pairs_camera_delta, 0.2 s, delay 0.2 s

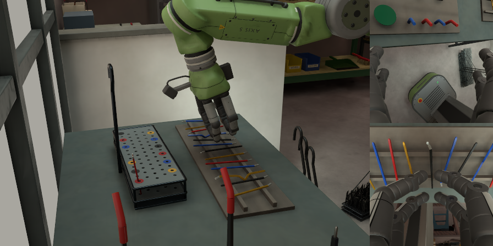R 79 15 855, 29 86 42, -25 -35 90, 8, tips 18 -12 147, 18 12 147, -18 12 147, -18 -12 147. L 373 113 376, -46 64 61, -8 -72 69, 126, tips 18 74 147, 18 -74 147, -18 -74 147, -18 74 147. Base. Camera 394, -3 -93 -37

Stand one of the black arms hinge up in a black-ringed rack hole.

R: position x=+0 y=+15 z=+6 rotation rx=+0.0 ry=-0.4 rz=-0.3 grip=+1 index index_x=+0 index_y=+0 index_z=+0 middle middle_x=+0 middle_y=+0 middle_z=+0 ring ring_x=+0 ring_y=+0 ring_z=+0 | L: position x=+0 y=+0 z=+0 | base forward=+0 left=+0 turn_left=+0.0
